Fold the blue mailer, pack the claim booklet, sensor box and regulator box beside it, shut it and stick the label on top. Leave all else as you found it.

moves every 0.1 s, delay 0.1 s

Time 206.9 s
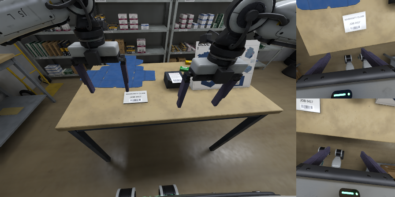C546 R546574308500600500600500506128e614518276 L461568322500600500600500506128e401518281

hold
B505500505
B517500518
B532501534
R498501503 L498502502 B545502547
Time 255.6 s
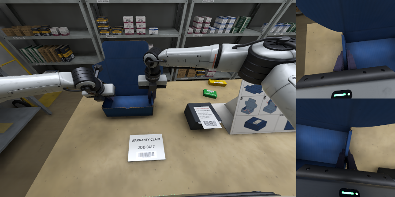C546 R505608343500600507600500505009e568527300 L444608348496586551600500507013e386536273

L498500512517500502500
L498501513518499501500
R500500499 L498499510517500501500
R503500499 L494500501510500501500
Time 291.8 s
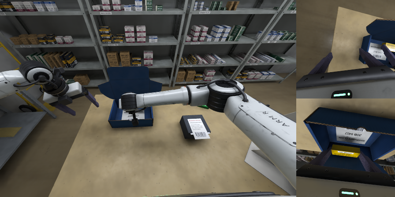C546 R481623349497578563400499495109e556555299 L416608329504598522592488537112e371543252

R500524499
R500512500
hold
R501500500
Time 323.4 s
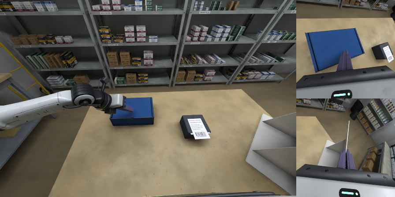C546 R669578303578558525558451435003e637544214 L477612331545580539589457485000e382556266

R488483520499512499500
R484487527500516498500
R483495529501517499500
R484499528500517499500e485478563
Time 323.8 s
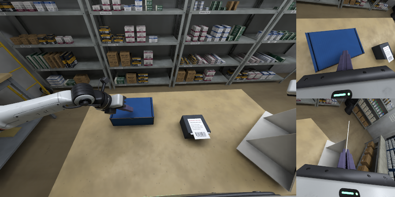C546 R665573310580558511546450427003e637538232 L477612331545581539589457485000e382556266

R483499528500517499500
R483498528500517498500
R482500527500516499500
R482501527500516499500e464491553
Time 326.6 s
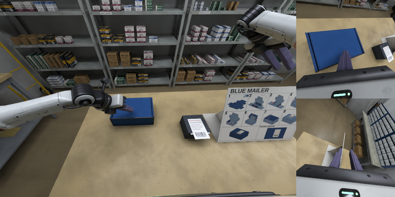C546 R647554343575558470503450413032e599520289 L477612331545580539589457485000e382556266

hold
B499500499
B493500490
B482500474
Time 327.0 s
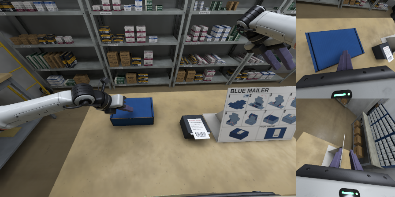C546 R647554343576558470503450413032e599520289 L477612331545580539589457485000e382556266

R502499497 L502499499 B470501456
B462502444
R502499497 B458503439
B459502441
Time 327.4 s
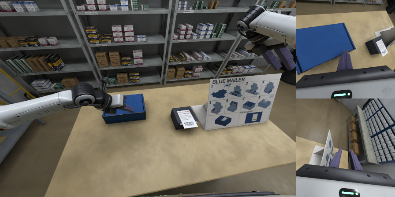C546 R647554343576558469503450413032e599520289 L477612331545580538589457485000e382556266

B465502449
R499500501 B475501463
B488500482
R497501504
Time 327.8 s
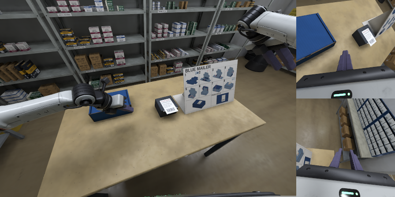C546 R648554343576558470503451413032e599521289 L477612332545580539589457485000e382556267

R497501504 L498501501
hold
hold
hold
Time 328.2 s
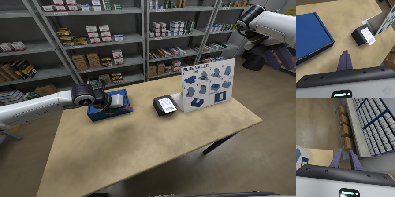C546 R647554343576558470503450413032e599520289 L477612331545580539589457485000e382556266

hold
hold
hold
R481512497505497508514e518494486 L484498506498498501500
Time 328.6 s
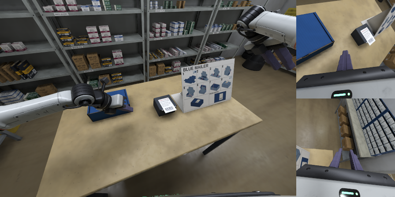C546 R647554343576558470503450413032e599521289 L477612331545580539589457485000e382556266

R461524493510494517500e533490474 L468496512496495503500
R450528490513493522500e535488469 L460494515496493503500
R445531489514493524500e532490468 L457494516495493504500
R441533489514493525500 L455494517495493504500
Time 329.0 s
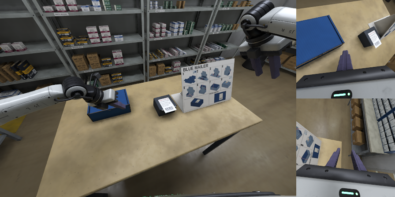C546 R630564341562578487522467408046e610517280 L463610336539584537591460494000e379553264

R440533489514493526500 L456495517495493504500
R440532489514492527500 L455495517495493504500
R439530489514492526500 L455494517494493504500
R438529489514492526500 L455494517494493504500
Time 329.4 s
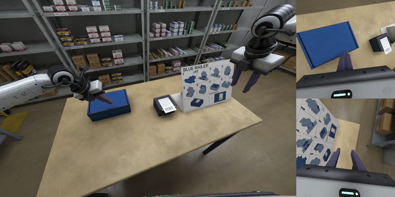C546 R605578336530595511540499408046e623521266 L444608344531589534593465507000e377549261

R438528489514492526500 L455495517495493504500
R439528489514492526500 L458495516495493504500
R439527489514492526500 L461495515496493504500
R439526489514491527500 L468496512496495504500
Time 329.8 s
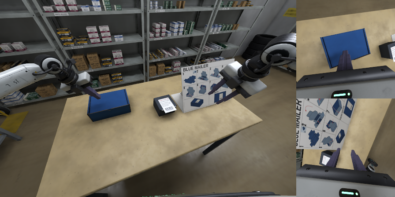C546 R579590331492594533544533417046e632530253 L425605351523593529594471519000e378547263

R440525489514491527500 L474496509497496503500
R443526492514492526500 L484498506498497502500
R448528496514492525500 L493499503
R460526500512493521500
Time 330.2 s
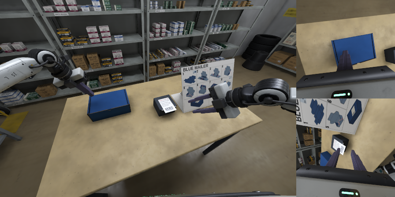C546 R554602328455575547535564432046e635538243 L416604354519595526594475525000e379545265

R475521503509495515500
R486513504506497509500
R495506502
hold
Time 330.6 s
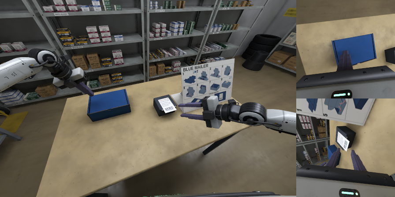C546 R544609329439559552526577442046e635541244 L416604354518595527594475525000e379545265

hold
R498502502
R491510510e495499519
R482518517500499500500e489506531
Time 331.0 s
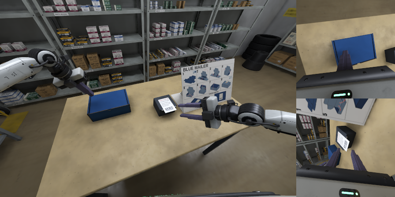C546 R543610329438559552526578442046e635542245 L416604354518595527594475525000e379545265

R478520519e486512533
R480520516
R485514512
R490510509
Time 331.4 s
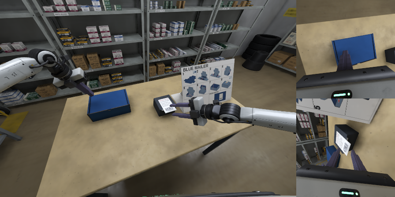C546 R534619337438559551526577442046e629546258 L415604354518595527594475525000e379545265

R495505505
hold
hold
hold
R500500500500500500494
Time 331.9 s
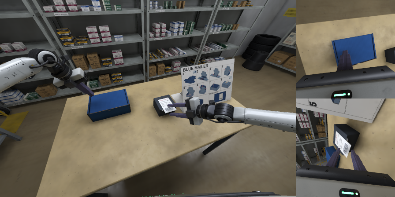C546 R532621339438559552526577442046e627549261 L416604354518595527594475525000e379545265

hold
hold
hold
R500500500500500500494
hold
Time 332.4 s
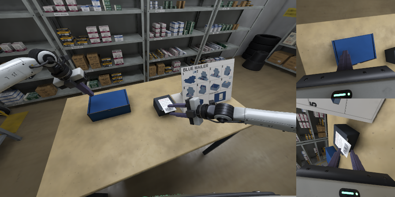C546 R532621339438559552526577442040e627549261 L416604354518595527594475525000e379545265

R500500500500500500494
hold
R500500500500500500494
hold
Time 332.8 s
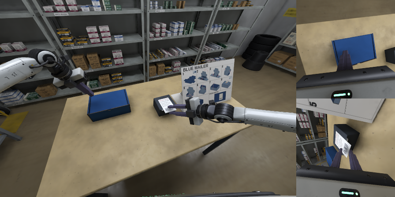C546 R532621339438559552526577442028e627549261 L416604354518595527594475525000e379545265

R499499501500500500494
hold
R499499503501500500494
hold
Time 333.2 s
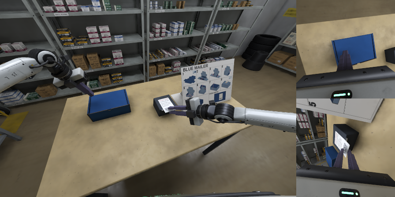C546 R533621338438560551526577442017e627549261 L415604354518595527594475525000e379545265

R499501501500500500497
hold
R500502499499500500497
hold
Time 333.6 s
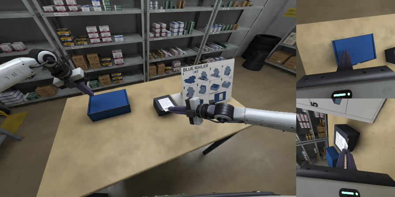C546 R532620339438559552526578443007e627549261 L416604354518595527594475525000e379545265

R501502497
R501496497
R501485497499500499497
R501474497
